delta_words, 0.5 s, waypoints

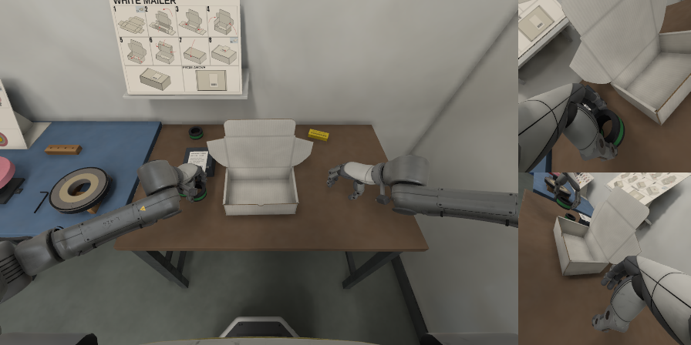R 278 639 429, -6 100 6, -70 -8 71, 59, tips 12 13 134, 24 88 135, 6 89 135, -12 89 131. L -216 658 442, 0 100 -1, -23 -1 -97, 59, tips 12 -11 134, 25 -84 135, 6 -86 135, -11 -79 131. Base. Head 0 52. Camera 779, 0 78 62, 100 0 0

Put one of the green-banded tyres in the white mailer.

R right 1 open 1t500500500i500500500m500500500r500500500 L right 185 up 6 away 32 tipaway 0 close 15t501474497i498514498m500509498r500502499 B500500500 E500500
